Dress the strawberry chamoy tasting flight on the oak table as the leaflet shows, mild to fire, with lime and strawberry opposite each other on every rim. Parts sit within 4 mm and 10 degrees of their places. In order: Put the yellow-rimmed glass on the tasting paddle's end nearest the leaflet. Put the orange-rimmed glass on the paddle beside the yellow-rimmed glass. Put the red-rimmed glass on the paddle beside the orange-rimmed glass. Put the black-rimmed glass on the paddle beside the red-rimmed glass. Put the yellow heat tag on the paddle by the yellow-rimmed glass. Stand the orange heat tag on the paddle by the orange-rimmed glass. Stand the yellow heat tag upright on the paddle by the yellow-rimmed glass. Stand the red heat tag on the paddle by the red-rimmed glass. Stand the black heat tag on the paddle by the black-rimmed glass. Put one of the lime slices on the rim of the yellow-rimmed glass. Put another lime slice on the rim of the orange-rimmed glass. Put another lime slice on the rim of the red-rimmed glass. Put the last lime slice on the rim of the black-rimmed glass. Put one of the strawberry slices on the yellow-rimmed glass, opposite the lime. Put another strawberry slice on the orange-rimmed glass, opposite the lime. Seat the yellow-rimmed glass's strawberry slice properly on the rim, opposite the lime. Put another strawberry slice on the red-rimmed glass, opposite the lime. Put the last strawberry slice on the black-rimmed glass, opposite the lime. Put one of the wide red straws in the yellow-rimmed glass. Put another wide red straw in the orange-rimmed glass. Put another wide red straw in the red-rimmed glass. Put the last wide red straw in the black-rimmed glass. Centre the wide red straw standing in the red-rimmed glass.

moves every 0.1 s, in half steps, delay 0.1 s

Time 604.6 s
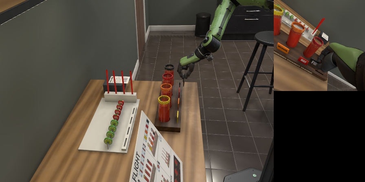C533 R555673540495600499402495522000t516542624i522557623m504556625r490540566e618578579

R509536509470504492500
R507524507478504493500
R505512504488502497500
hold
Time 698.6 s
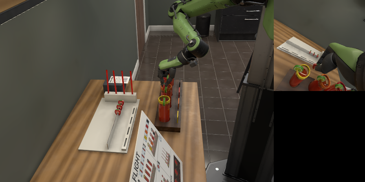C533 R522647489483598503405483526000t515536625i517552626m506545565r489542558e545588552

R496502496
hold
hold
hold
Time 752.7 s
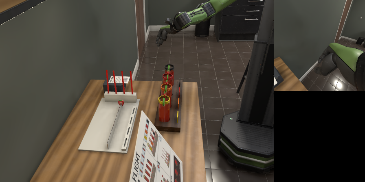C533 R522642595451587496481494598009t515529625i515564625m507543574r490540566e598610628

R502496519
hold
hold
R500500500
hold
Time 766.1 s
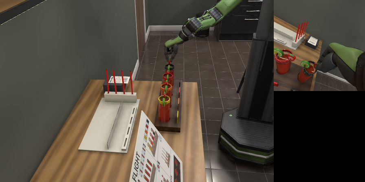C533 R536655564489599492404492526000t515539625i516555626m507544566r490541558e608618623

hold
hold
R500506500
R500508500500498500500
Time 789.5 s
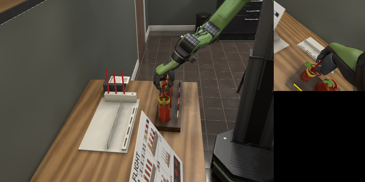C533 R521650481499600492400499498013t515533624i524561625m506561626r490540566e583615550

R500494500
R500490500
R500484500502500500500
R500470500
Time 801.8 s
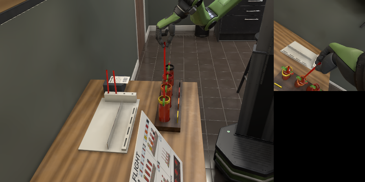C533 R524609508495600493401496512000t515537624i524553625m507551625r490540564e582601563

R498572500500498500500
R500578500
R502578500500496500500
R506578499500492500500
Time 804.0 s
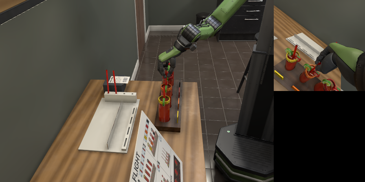C533 R525647508496600493400496501000t515537624i524553625m507551625r490540564e592615573

R502508498
R502506500
R500504500500500500500
R502504500
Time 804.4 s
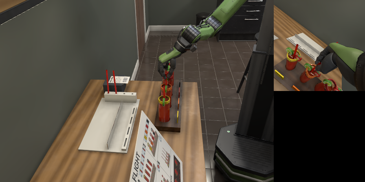C533 R526649507495600493400495500000t515537624i524553625m507551625r490540564e592615573

R502504500
R502504500
R500504500
hold
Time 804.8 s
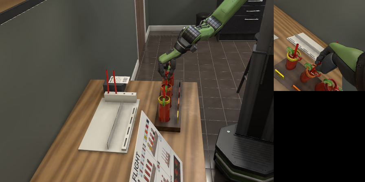C533 R526649507496600493400495500000t515537624i524553625m507551625r490540564e592615574

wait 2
Rt500501500
Rt501500500i500499500m500501500
Rt500498500i500502500m500502500
Rt500497500i500503500m500503500
Rt500496500i500505500m500504500
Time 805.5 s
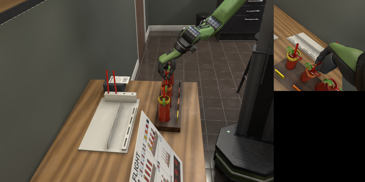C533 R526650507496600493400496500003t515535624i524554625m507552625r490540564e592615574

Rt500497500i500505500m500505500
Rt500499500i500504500m500506500r500500501
hold
Rt500501500
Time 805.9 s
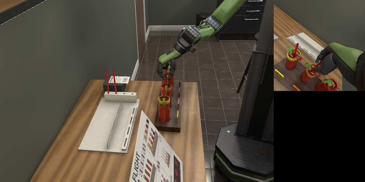C533 R526650507496600493400496500011t515533624i524559625m507558625r490540565e592615574

Rr500500501
hold
hold
hold
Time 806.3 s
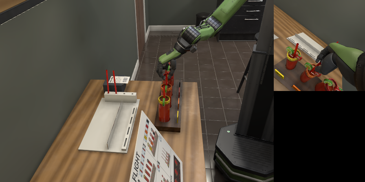C533 R526650507496600493400496500011t515534624i524560625m507560625r490540566e592615574

hold
Rt500499500i500501500m500501501
Rt500494500i500507500m500507501
R500498498
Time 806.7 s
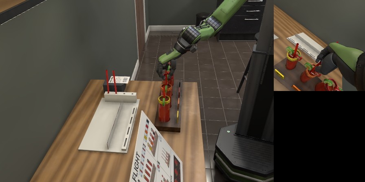C533 R526650507496600493400496500012t515533624i524560625m507560625r490540566e592615574

R500496498m500505500
R500494500
R500490500t500499500
R500484500502500500500
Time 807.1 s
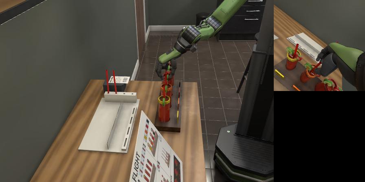C533 R526649507495600493400495500023t515528624i524567625m507566626r490540566e592615573

R500470498504500501500
R498458502504502501500
R485458514504510499500
R470468531503522496500
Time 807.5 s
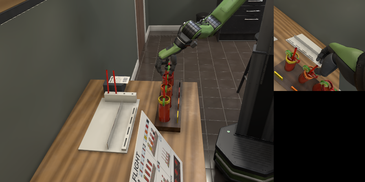C533 R525642508495600495400495501024t515527624i524567625m507566626r490540566e591614572

R455474546501532496500
R447478555500538498500
R446484561500538498500
R447488563500538498500
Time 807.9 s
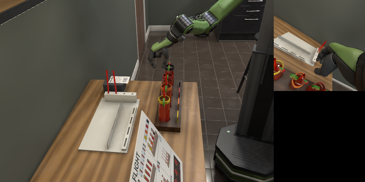C533 R516637517497600497403497524024t515527624i524567625m507566626r490540566e585608572

R449494568500540498500
R451500568498540500500
R454504571498540500500
R456506571498538500500
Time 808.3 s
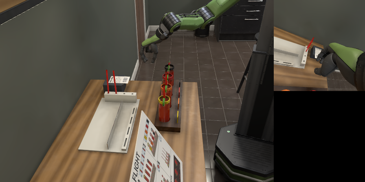C533 R505637530497600497413499550024t515527624i524567625m507566626r490540566e580602573

R460506570498536502500
R466506565498534502500
R471502556498528502500
R480502543498522500500
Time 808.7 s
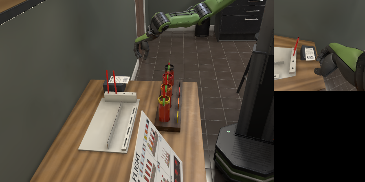C533 R497638544496600496429500570024t515527624i524567625m507566626r490540566e577597574

R491500525500512500500
R498500510
hold
hold
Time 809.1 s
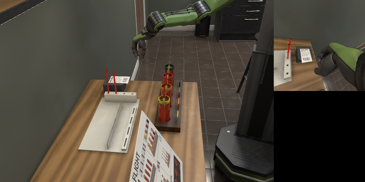C533 R495638549496600496434500575024t515527624i524567625m507566626r490540566e575595574

hold
hold
B503500499
B512500495
B525500491
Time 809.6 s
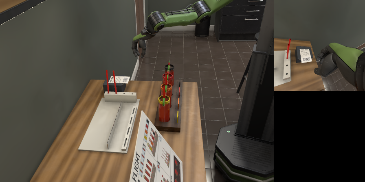C533 R494638550495600496435500576024t515527624i524567625m507566626r490540566e575595574

B538500489
B549500489
B558500484
B564500480
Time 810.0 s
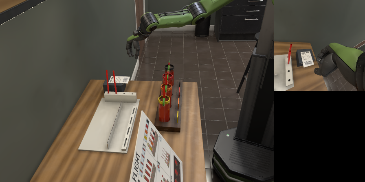C533 R484638545495600496439500580024t515527624i524567625m507566626r490540566e566595564

B567500478
R500500502500502500500 B566500476
R500500502 B562500476
B556500477
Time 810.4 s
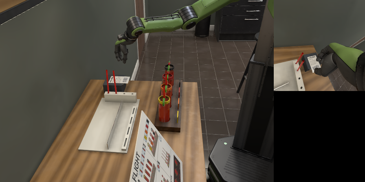C533 R470638537495600496445500584024t515527624i524567625m507566626r490540566e555595553

B547501481
R504498502 B535501485
B522501489
hold
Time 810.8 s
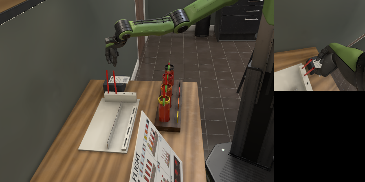C533 R460639531495600497449500586024t515527624i524567625m507566626r490540566e545595543

hold
hold
hold
hold
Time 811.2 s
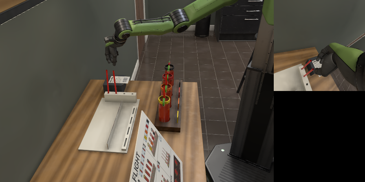C533 R460638532495600497450500586024t515527624i524567625m507566626r490540566e543595542

hold
hold
hold
hold
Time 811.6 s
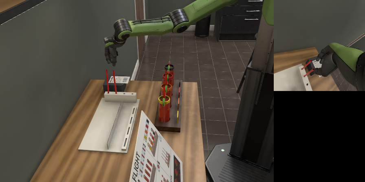C533 R460638532495600497450500587024t515527624i524567625m507566626r490540566e543595542

hold
R500502498 B500500500
R500512496500496500500
R502526496500494500500
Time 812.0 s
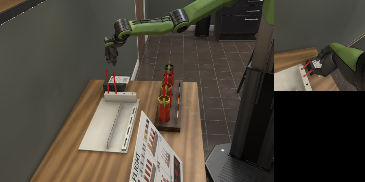C533 R460639532495600497449500586024t515527624i524567625m507566626r490540566e544595542

R502544496500490500500
R502558496500488500500
R500558498500488500500
R500550500500490500500
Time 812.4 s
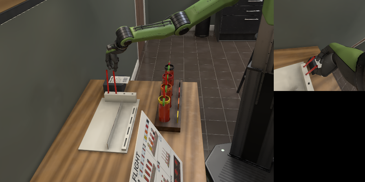C533 R460648531496600497444500583024t515527624i524567625m507566626r490540566e545598542

R500528500
R502510500500498502500
hold
hold
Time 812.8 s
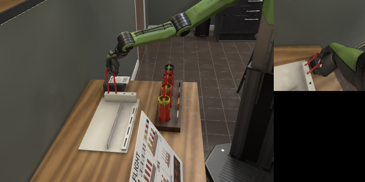C533 R460654531495600497441500580024t515527624i524567625m507566626r490540566e546600542

Rt500504500i500495500m500495500
Rt500505500m500494500
Ri499494500m500494500
Rt500504500i499494500m500494500
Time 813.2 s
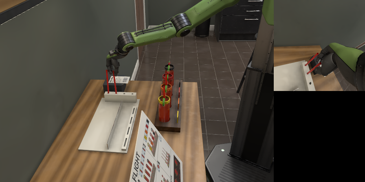C533 R460653531495600497441500581016t515531624i524562626m507562626r490540566e547600542

R500500500t500504500i500494500m500494500
Rt500504500i500494500m500494500
Rt500504500i500494500m500494500
Rt500504500i500494500m500495500
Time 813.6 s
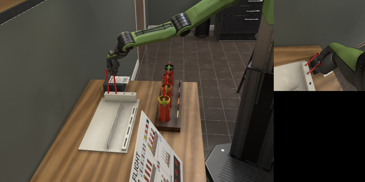C533 R460653531495600496441500581005t515536624i524556626m507555626r490540566e546600542

Rt500504500
Rt500501499i500498499m500499499
Rr500500499
Ri499500499
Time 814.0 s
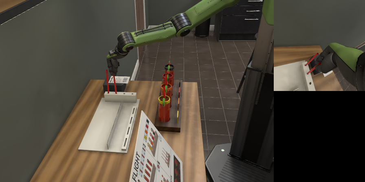C533 R460653531495600496441500581001t515536624i524552626m507552626r490540566e546600542

Rt500501500
R500496498r500500499
R500482498500504500500
R500466500500508500500
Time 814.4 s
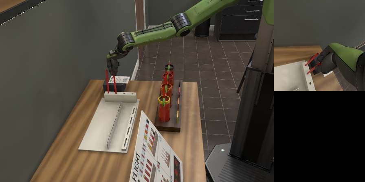C533 R460653531495600496441500581001t515536624i524553625m507552625r490540565e546600542

R502448502500510500500
R502440500500510500500
R500438500500508500500
R500450500500506498500
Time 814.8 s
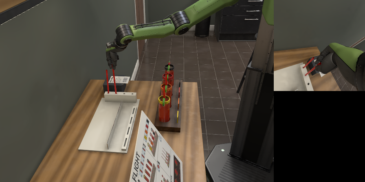C533 R460642531494600497447500585001t515536624i524553625m507552625r490540564e545597542

R502470500500504498500
hold
hold
hold
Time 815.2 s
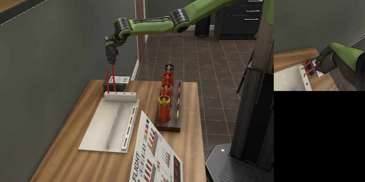C533 R460637531495600497449500586001t515536624i523553625m507552625r490540564e543595542

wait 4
R504492484500492500500
R510482464500484498500
R516470444502476498500
R520462434502472496500
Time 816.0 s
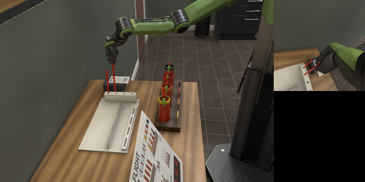C533 R461635527496600497443500582001t515536624i523553625m507552625r490540564e544595542

R524456426502468496500
R526454422500464496500
R528454420500462498500
R530454422500464498500
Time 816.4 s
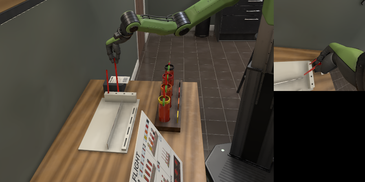C533 R466626512499600498425501566001t515536624i523553625m507552625r490540564e545597539

R534452422500464498500
R534452422500464498500
R536452424500462500500
R538452426500464500500
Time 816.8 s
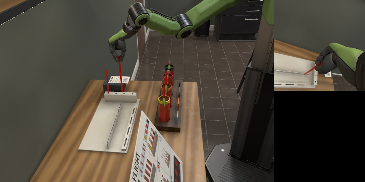C533 R473616496500600498410501544001t515536624i523553625m507552625r490540564e546598533

R540452426500464500500
R540454426500464500500
R540456428500464500500
R538458434500468500500
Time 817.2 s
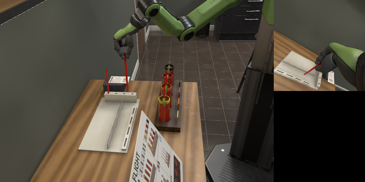C533 R481607481500600498402501519001t515536624i523553625m507552625r490540564e547599525

R532464446500474502500
R526472460498480502500
R516484478500488500500
R506494492500496500500
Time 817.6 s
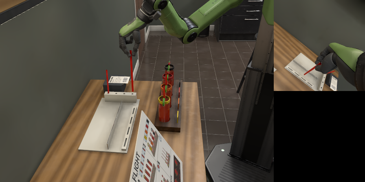C533 R488600471499600498400499502001t515536624i523553625m507552625r490540564e548598518

hold
hold
R500500498 B497500500
B488500498
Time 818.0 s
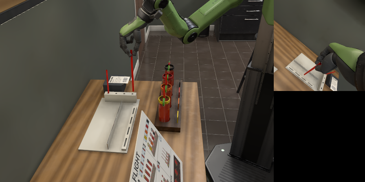C533 R488600471500600498400500501001t515536624i523553625m507552625r490540564e549598517

B476500496
B463500495
B452500494
B443500492
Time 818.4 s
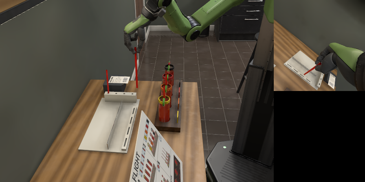C533 R493600481500600498400500502001t515536624i523553625m507552625r490540564e554598525

B437501490
B433501489
B432501490
B435500492
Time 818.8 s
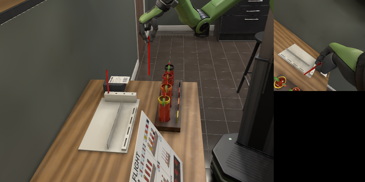C533 R508600508500600498400500505001t515536624i523553625m507552625r490540564e569598548

B440500492
B448500492
B457500492
B469500494
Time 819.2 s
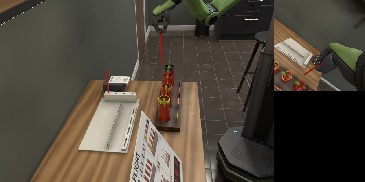C533 R523599531499600498400499507001t515536624i523553625m507552625r490540564e584598570

B482500497
hold
hold
hold
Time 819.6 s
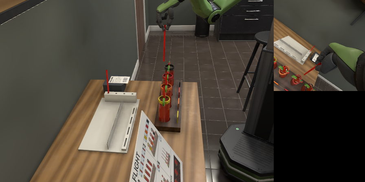C533 R527599537499600497400499508001t515536624i523553625m507552625r490540564e590598578

hold
hold
R506510502
R506524496500500498500
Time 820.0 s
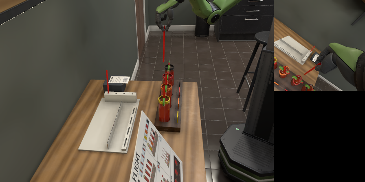C533 R526600537499600498400500508001t515536624i523553625m507552625r490540564e590598578

R505540490
R505546490500500498500
R508554493
R510560495500500498500
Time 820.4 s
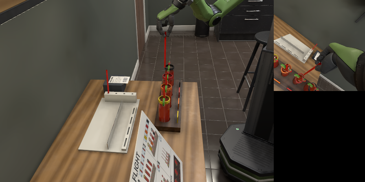C533 R527610535501600498400501508001t515536624i523553625m507552625r490540564e593603579

R506568498
R502572496
R502574498500498500500
R504572498500496500500
